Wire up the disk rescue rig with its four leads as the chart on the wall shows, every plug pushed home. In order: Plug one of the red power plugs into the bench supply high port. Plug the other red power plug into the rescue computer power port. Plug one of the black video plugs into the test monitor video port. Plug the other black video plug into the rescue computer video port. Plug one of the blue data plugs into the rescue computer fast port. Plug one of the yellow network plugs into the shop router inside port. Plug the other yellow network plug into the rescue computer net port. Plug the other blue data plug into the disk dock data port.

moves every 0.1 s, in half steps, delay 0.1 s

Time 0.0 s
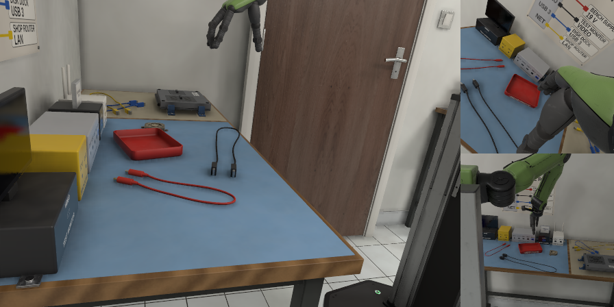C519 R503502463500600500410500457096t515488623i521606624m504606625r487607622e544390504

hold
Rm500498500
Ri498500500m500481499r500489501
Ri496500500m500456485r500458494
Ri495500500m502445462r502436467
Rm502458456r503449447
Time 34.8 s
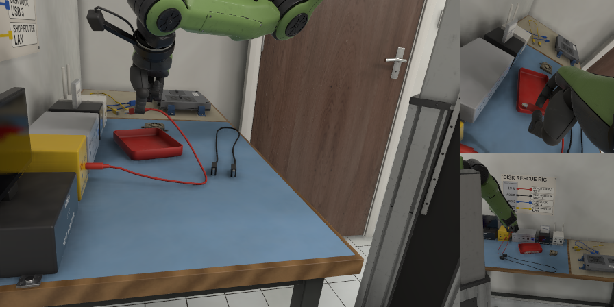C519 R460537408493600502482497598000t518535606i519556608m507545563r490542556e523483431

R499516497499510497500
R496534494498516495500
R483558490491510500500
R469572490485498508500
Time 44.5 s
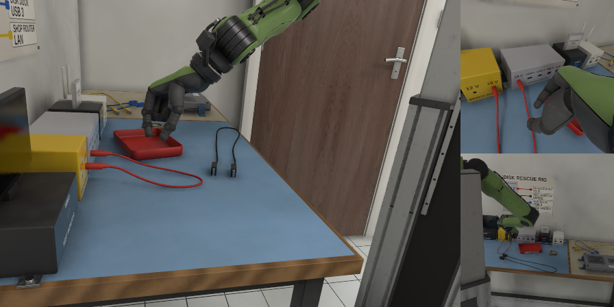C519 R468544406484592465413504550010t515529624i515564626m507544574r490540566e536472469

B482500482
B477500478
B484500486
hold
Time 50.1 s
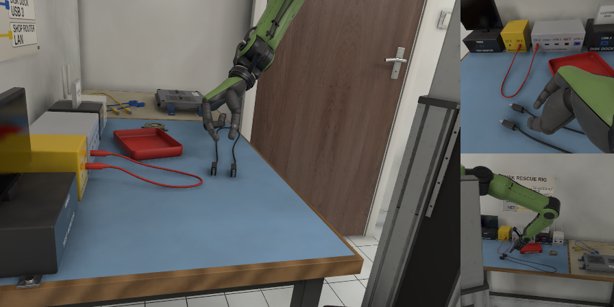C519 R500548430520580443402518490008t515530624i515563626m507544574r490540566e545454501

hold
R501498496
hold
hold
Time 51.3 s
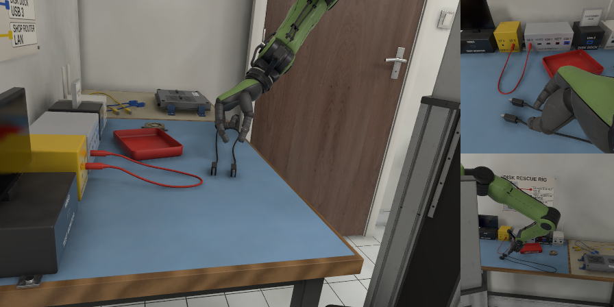C519 R505548427510583446401513501008t515530624i515563626m507544574r490540566e557462503

hold
hold
hold
R500500500
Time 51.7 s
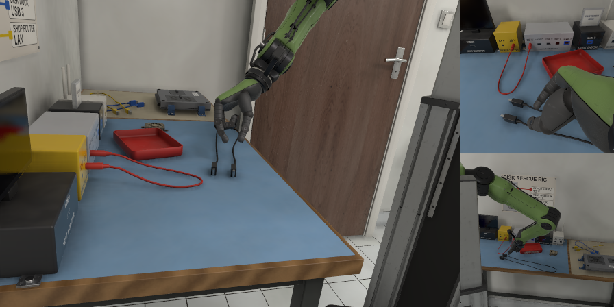C519 R505548427511583446401513501008t515530624i515563626m507544574r490540566e557462503

hold
hold
R500506484497502505500
R497514468496506509500
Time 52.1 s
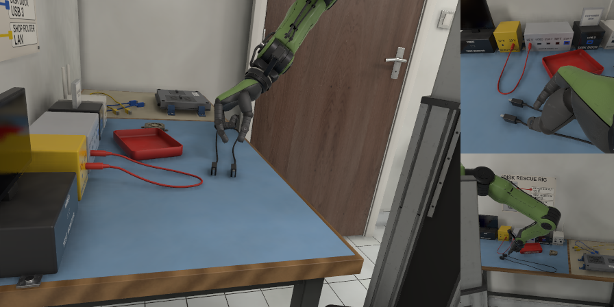C519 R505549427511583446401513501008t515530624i515563626m507544574r490540566e557462503

R495518460496506509500
R496516458496506509500
R496518458496506507500
R495518462497504505500
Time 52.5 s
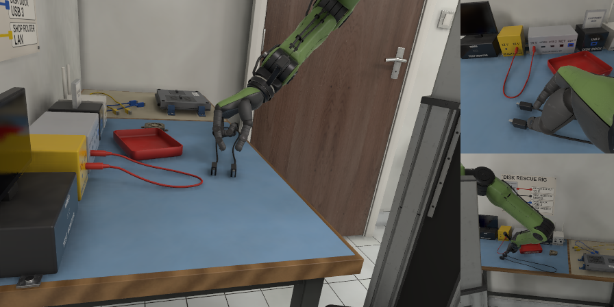C519 R504552420503582443400507504008t515530624i515563626m507544574r490540566e567475497

R496520474497502503500
R498520489500502502500
R500518498
R500512500
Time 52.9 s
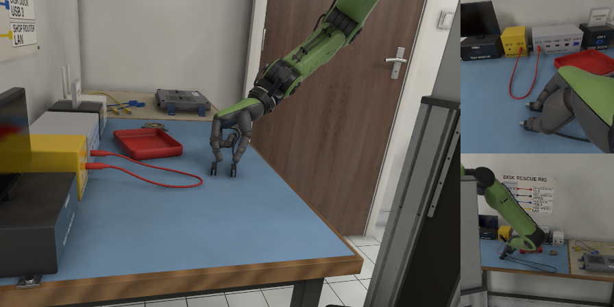C519 R503556414499581442400504507008t515530624i515563626m507544574r490540566e572484491

R504508501
R508506502
R510506500500500498500t497498500
R512506501
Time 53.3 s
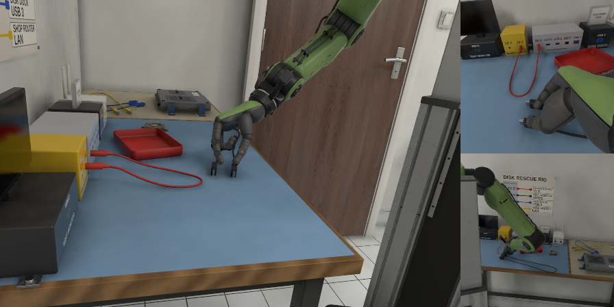C519 R504557414500581441400504507007t517531624i515563626m507544574r490540566e573484490

R512508501t496499500
R512506501500498500500
R512506501
R512508501500500498500t497501500
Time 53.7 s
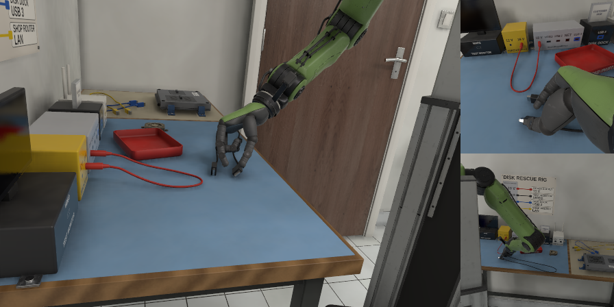C519 R507558414500581441400505506009t515529624i515563626m507544574r490540566e575484490

R510512500
R512514501
R513510499t501501500
R513506499t502501500
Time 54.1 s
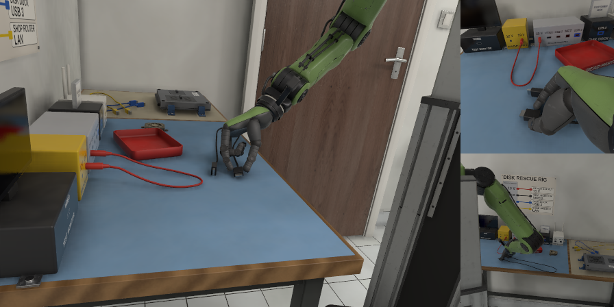C519 R509560415501581441400506506009t513530624i515563626m507544574r490540566e577485489

R508502500500500500500
hold
R502500500500500500500i500499499
hold
